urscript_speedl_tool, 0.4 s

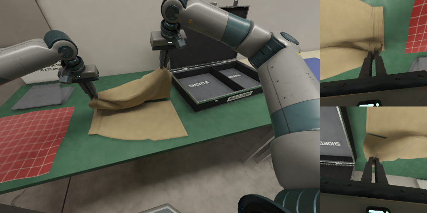R 15 260 575, -11 90 42, -97 0 -25, 9. L -327 373 476, -7 97 25, -97 0 -25, 10. Base. Head -14 43. Camera 524, 0 68 73, 100 0 0

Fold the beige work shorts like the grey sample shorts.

speedl(in_tool([0.000, 0.002, 0.001, 0.00, -0.01, 0.00]), a=5) # right
rq_move(245) # right
speedl(in_tool([0.000, 0.000, 0.000, 0.00, 0.00, 0.00]), a=5) # left
rq_move(244) # left
set_base([-0.110, 0.000, 0.000])
set_head([0.00, 0.00])
